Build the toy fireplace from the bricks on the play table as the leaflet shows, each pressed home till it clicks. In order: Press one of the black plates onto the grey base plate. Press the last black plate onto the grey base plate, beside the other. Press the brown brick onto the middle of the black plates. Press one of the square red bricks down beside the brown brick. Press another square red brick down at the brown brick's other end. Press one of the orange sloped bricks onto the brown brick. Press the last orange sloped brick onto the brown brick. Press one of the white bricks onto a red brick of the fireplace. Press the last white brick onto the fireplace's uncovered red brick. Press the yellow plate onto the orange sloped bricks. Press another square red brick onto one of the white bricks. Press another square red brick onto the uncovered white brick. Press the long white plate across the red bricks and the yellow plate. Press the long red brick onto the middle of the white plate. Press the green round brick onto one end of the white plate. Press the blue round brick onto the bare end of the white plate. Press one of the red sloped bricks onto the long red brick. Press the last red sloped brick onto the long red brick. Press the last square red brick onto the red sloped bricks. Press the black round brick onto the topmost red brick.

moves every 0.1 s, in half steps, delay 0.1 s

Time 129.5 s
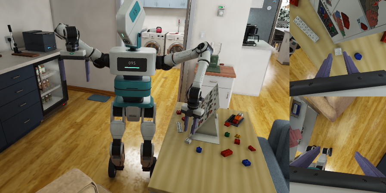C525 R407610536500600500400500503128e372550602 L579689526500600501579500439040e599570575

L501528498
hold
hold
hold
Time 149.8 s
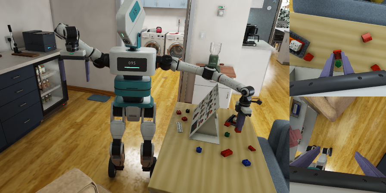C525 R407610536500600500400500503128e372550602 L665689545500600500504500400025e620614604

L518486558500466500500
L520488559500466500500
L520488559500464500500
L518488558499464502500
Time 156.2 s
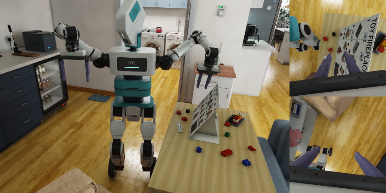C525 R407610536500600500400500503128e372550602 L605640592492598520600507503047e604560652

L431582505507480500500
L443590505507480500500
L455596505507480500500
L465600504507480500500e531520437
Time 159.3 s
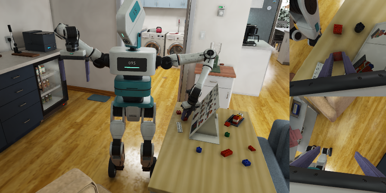C525 R407610536500600500400500503128e372550602 L585703595486594531591500541031e622587620

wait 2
L503468499500504500500
L505434499499508502500
L509410501497512501500
L512400503497516501500
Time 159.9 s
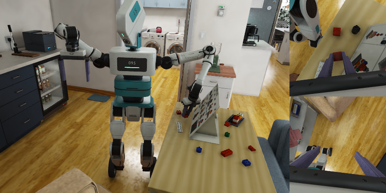C525 R407610536500600500400500503128e372550602 L586693595487594531593500537031e620581622

L518396501500518500500
L523396500500518500500
L531400503499518502500e464452560
L539402505499518502500e464462560
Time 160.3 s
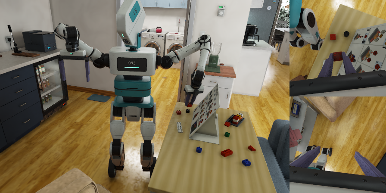C525 R407610536500600500400500503128e372550602 L591668595492595530597501523031e611562636

L549404504500518500500e466470552
L556408504500518500500e470478545
L565416505500518500500
L574422505500518500500
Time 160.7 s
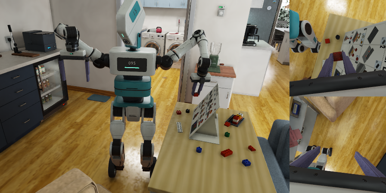C525 R407610536500600500400500503128e372550602 L601650596496595530599501511031e605558644

L583430506500518500500
L587436506499518497500
L594444508499518497500
L598452508501518498500
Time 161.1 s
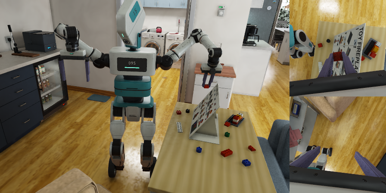C525 R407610536500600500400500503128e372550602 L619635597500596529600501498031e602557649

L600462509501518498500
L603468509501518498500
L604476510501518498500
L607484509500518496500
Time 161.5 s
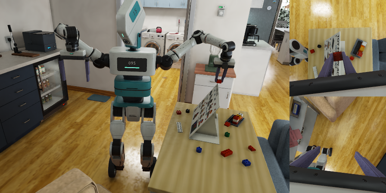C525 R407610536500600500400500503128e372550602 L641626599503596529599501484031e605559647

L608496507500518496500
L608510507502518497500
L605528508502518497500
L599544506502518497500
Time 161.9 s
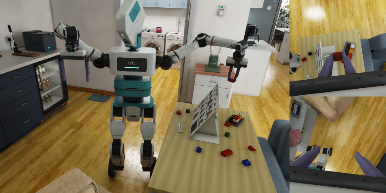C525 R407610536500600500400500503128e372551602 L667627601508596528595501470031e612565638

L588560505502520497500
L577576505502520497500
L566588503500518496500
L555596503500518496500
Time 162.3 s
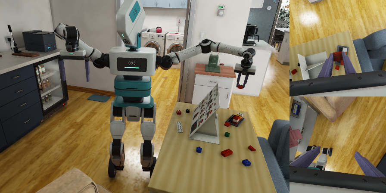C525 R407610536500600500400500503128e372551602 L683640602512595528591500459031e617573633

L541600502502518497500
L533604499501518498500
L526606499501518498500
L519604500501518498500
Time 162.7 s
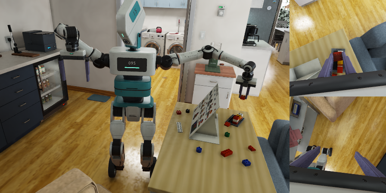C525 R407610536500600500400500503128e372551602 L692665603518595527584500445031e621585628

L513600498504518498500
L508592498504516498500
L504572500501512498500
L502548501500508500500
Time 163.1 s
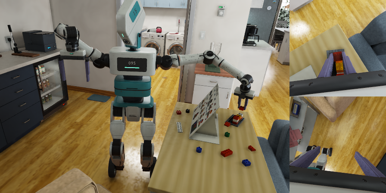C525 R407610536500600500400500503128e372551602 L694684603521594527577500437031e622591625

L500524500500504500500
L500508500
hold
hold
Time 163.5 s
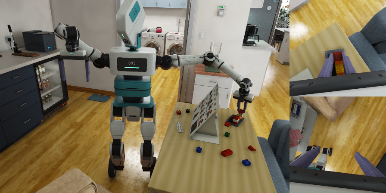C525 R407610536500600500400500503128e372550602 L694688603522594526576500435031e623593624

L500506500
L498514499
L498516499501500498500
L500510500
hold
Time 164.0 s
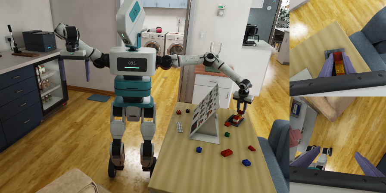C525 R407610536500600500400500503128e372550602 L694691603523594526576500435031e623594623

L500502500
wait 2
L500512500
L500524500
L500528500
L500530500
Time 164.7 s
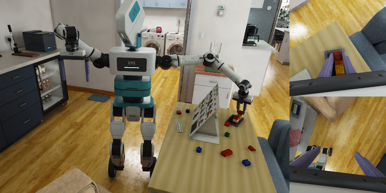C525 R407610537500600500400500503128e372550602 L694691603524594526576499435031e623595623

L500528500
L500526500
L500514500
L500502500
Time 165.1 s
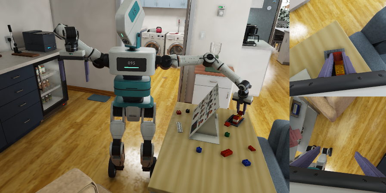C525 R406610537500600500400500503128e372550602 L694692603524594526576499435031e623595622

L500498500
hold
hold
L500498500500500500516
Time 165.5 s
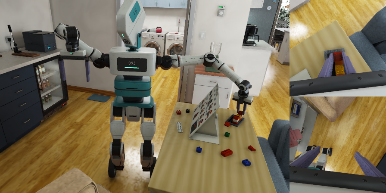C525 R407610536500600500400500503128e372551602 L694692603523594527576500435031e623595623

hold
hold
hold
hold
hold
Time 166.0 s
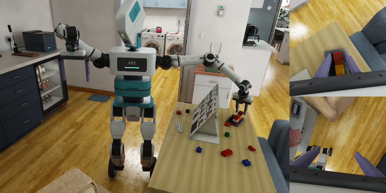C525 R407610536500600500400500503128e372550602 L694692603523594527576500435047e623595623

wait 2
L498468499497498501500
L497432498497496501500
L494406499497494501500
L490398497495492501493e489458533
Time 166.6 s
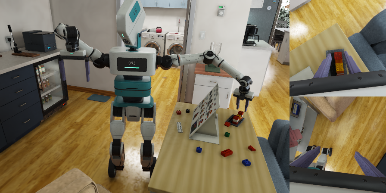C525 R407610536500600500400500503128e372550602 L693682603522594526577499436047e622590625

L484394495495490501500
L480396495495490501500
L472398492495490501500
L464400490493490503500
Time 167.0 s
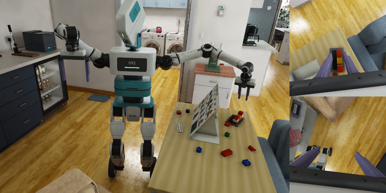C525 R407610536500600500400500503128e372550602 L689656601520595523582496443040e618578633

L454404486493490503500
L445410483493492503500
L434420481496492502500
L425430478496490502500e475464525
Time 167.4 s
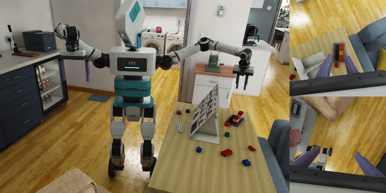C525 R407610536500600500400500503128e372550602 L679637598518596519585495448040e615570637

L414444476493490503500
L406458473493490503500
L400472472495490504500
L395484469495490504500
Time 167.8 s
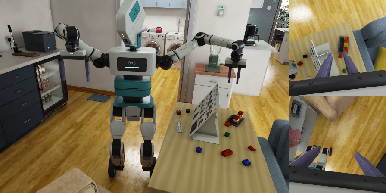C525 R407610537500600500400500503128e372550602 L659626593516597517589494454040e608562644

L395498469493490503500
L395508469492490505500
L395516469494490506500
L396522467494490506500e504508505
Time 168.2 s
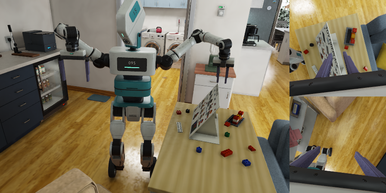C525 R407610537500600500400500503128e372550602 L637625587513598514592493461040e604557648

L396528467494490506500e515522502
L398534468494490506500e515516495
L401540470495490504500
L401546470493490503500
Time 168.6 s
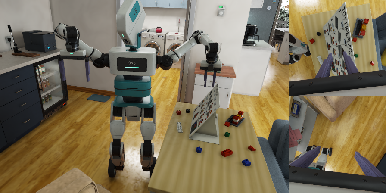C525 R407610536500600500400500503128e372550602 L614631580510599512595494468040e605559648

L406554471492490505500
L411562474494490506500
L417570475494490506500
L424578475494492506500
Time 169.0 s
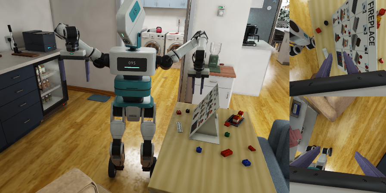C525 R407610536500600500400500503128e372550602 L594644575508599509597494476040e608559641

L432586477494492506500
L439590481494490506500
L448594482494490506500
L457600486493490503500
